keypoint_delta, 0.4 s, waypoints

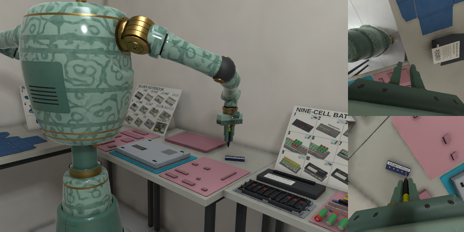R 258 407 1307, 1 100 -1, -93 0 -36, 14. L -585 307 1503, 0 100 1, -25 -1 97, 22. Base. Camera 506, 0 22 97, 100 -1 0

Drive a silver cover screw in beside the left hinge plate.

R500496500488500495512500505 L500499500500501500500501500 B500500500
